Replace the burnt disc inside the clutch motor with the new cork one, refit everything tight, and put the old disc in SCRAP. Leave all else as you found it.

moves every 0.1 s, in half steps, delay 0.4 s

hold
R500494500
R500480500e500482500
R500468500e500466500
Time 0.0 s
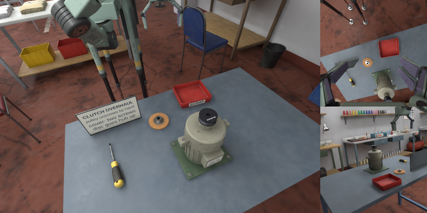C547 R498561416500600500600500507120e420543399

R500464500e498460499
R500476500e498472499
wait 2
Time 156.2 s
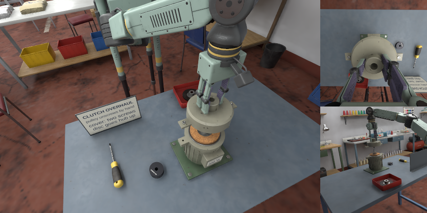C547 R530582328500600500407500463042e462549381

hold
hold
R501506502
R501516502
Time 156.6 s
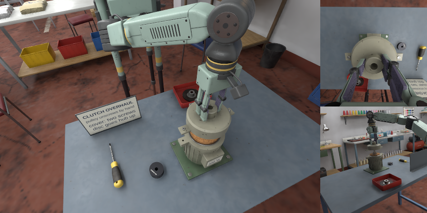C547 R530588328500600500407500463042e460551379

R500524500
R500524500
R500528500
R498530501
R498530501
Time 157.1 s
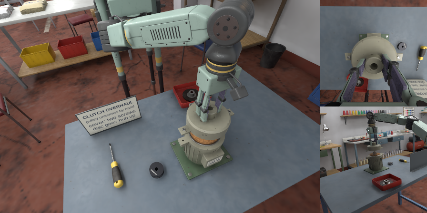C547 R530590328500600500407500463042e459552379

R500526500
R500514500
hold
hold
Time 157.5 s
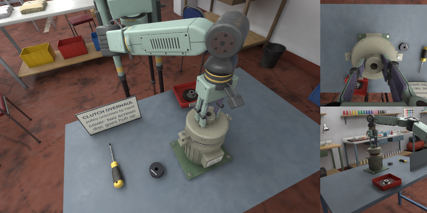C547 R530597328500600500407500463042e457555378

hold
hold
hold
R500500500
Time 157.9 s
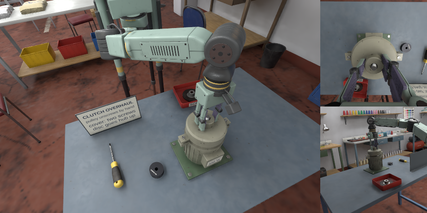C547 R530601328500600500407500463042e456557377

R500504500500502500500
R500506500
R498504501
R501500502500500500500
R500500500
R500500500
R498500501
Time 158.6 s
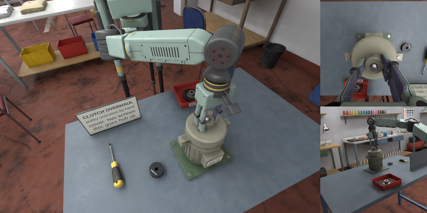C547 R530602327500600500407500464042e456558377

R498502501
R500504500
hold
R501502502
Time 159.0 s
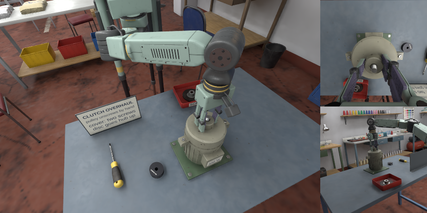C547 R530603328500600501407500464042e456558377

hold
hold
R501500502
hold
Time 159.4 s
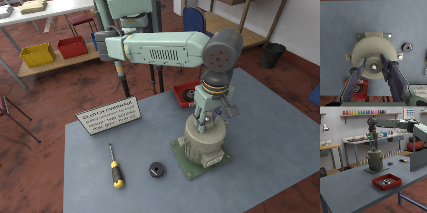C547 R530603327501600501407501464042e456558377

R503498503
hold
R501498502
hold
R498500501
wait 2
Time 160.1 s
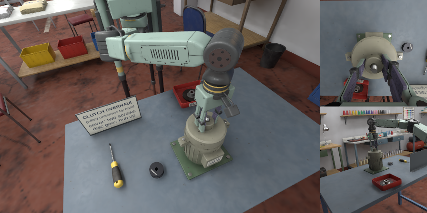C547 R530603328501600500407501464042e456558377

R500500500500496503500
R501498502500494503500
hold
hold
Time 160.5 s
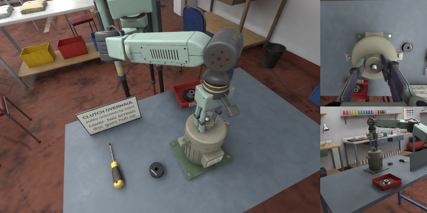C547 R530603328501600500407501464042e456558377

R498498501500498500500
R498498501500500500500
R498500501
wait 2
R500500500500498500500
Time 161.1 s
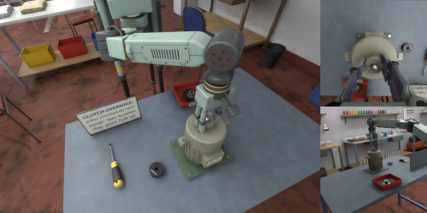C547 R530603328500600500407500463042e456558377

R500498500500496500500
hold
hold
R498498501500500500500
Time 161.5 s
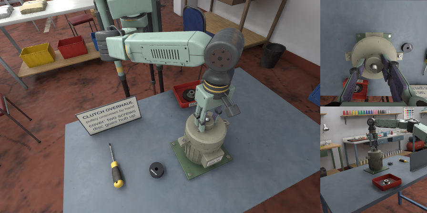C547 R530603328500600500407500463042e456558377

hold
R498500501
R500500500500500500500
hold
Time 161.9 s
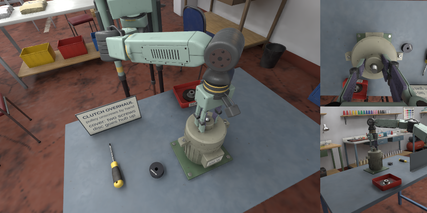C547 R530603328500600500407500463042e456558377

hold
R498500501500504500500
R498500501500506500500
R499500498500506500500
R499500498500506500500
hold
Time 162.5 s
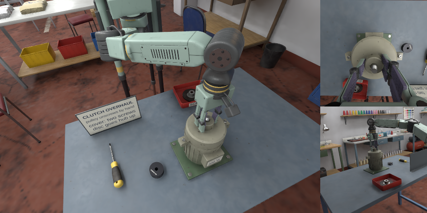C547 R530603328500600500407500463042e456558377

R500500500
hold
hold
R500500500500500500500
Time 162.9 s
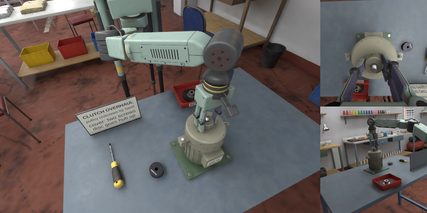C547 R530603328500600500406500466042e456558377

R503500500500498500500
hold
R504500502
hold
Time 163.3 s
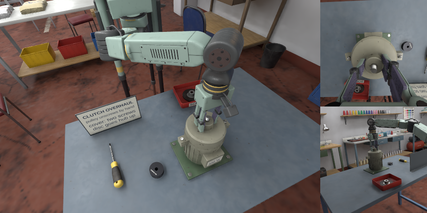C547 R530603328500600500406500467042e456558377

hold
hold
R500498500500498500500
R500494500
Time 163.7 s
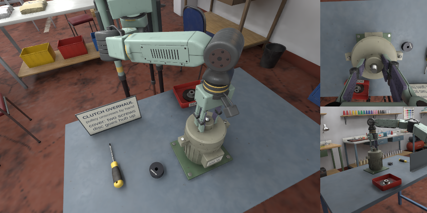C547 R530603328500600500406500466042e456558377

R500492500
hold
R500492500
hold
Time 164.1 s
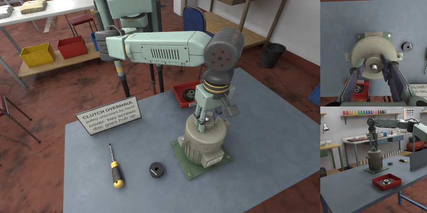C547 R530603328500600500406500466042e456558377

hold
hold
R498494501
hold
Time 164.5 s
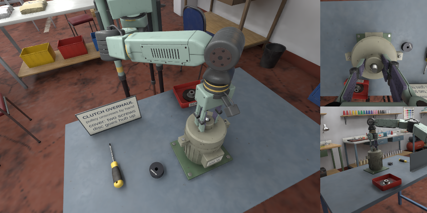C547 R530603328500600500406500465042e456558377

R500494500
hold
hold
hold
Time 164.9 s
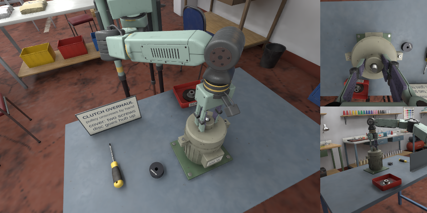C547 R530603328500600500406500465042e456558377

R498498501
R498500501
R498502501
R500502500
R500502500
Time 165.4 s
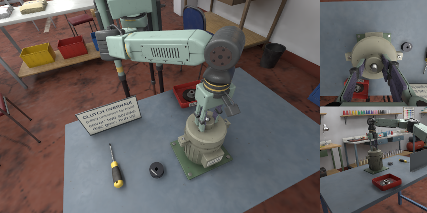C547 R530602328500600500406500465042e456558377

hold
hold
R501502502500500500513
hold
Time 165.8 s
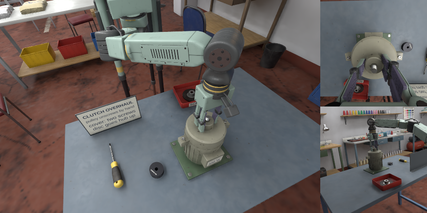C547 R530603328500600500406500465042e456558377

hold
R500500500
hold
hold
hold
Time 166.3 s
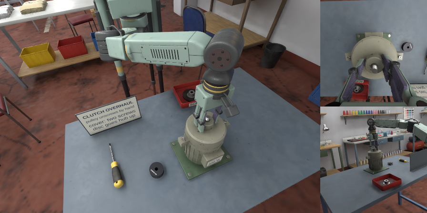C547 R530603328500600500406500465049e456558377

hold
R500486500
R500470500
R500446500
R497432500
R491432502
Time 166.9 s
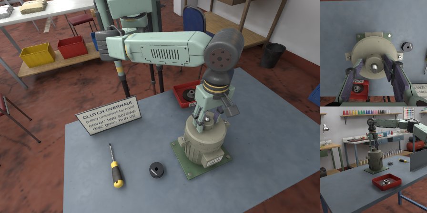C547 R530603328500600500406500465055e456558377

R480444504
R455476506
R430504509
R406528506501498502500
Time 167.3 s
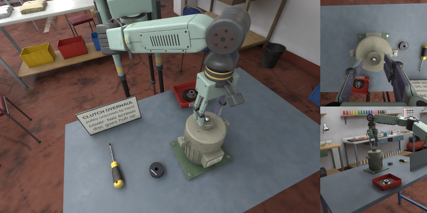C547 R530592328500600500406500465055e458554379

R394540497
R388552487
R389556483502498499500
R391562476
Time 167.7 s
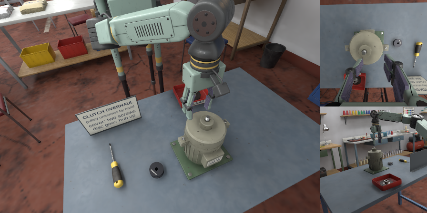C547 R519588329500600500406500465055e451550381

R395564470500498500500
R401568465
R401570462501498502500
R404572460500498500500
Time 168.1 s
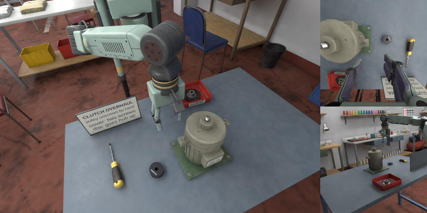C547 R496599327500600500407501464055e431555384

R406572459498498501500
R406574456498498501500
R410572455
R419568456500498500500
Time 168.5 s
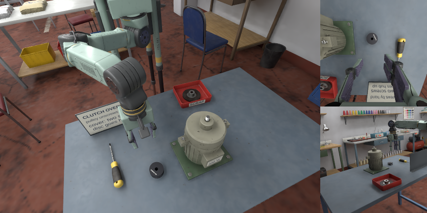C547 R475613320500600501407501462055e418563388

R430558462
R451540473498498501500
R470524483
R488512492
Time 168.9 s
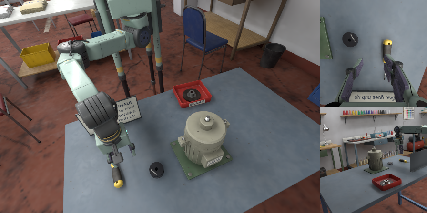C547 R456628311500600501408501461055e412571389

R496504498
hold
hold
R502504499500500500497
